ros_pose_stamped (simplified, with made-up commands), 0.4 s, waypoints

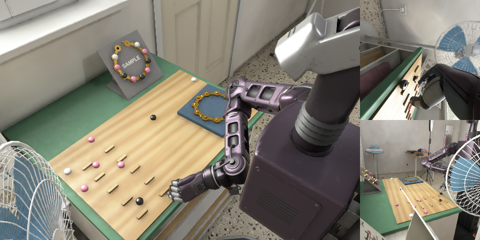R 318 39 53, 80 0 -60, 1 100 1, 20, tips 12 17 104, 13 62 105, 5 37 62, -8 34 56, -18 33 50. Base. Camera 18 370 793, 45 -54 -71, -77 -64 0
pose: {position: {x: 0.3177, y: 0.0388, z: 0.0533}, orientation: {x: 0.006, y: 0.893, z: 0.001, w: 0.450}}
gripper: {position: 0.0198}
thumb: {thumb_x: 0.0123, thumb_y: 0.0167, thumb_z: 0.1045}
index: {index_x: 0.0126, index_y: 0.0617, index_z: 0.1051}
middle: {middle_x: 0.0054, middle_y: 0.0365, middle_z: 0.0620}
ring: {ring_x: -0.0080, ring_y: 0.0338, ring_z: 0.0556}
little: {little_x: -0.0179, little_y: 0.0326, little_z: 0.0502}
base: {forward: 0.0000, left: 0.0000, turn_left: 0.000}

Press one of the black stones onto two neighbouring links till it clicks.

pose: {position: {x: 0.3164, y: 0.0397, z: 0.0429}, orientation: {x: 0.004, y: 0.892, z: -0.001, w: 0.453}}
gripper: {position: 0.0203}
index: {index_x: 0.0120, index_y: 0.0619, index_z: 0.1051}
middle: {middle_x: 0.0054, middle_y: 0.0365, middle_z: 0.0621}
little: {little_x: -0.0173, little_y: 0.0327, little_z: 0.0500}
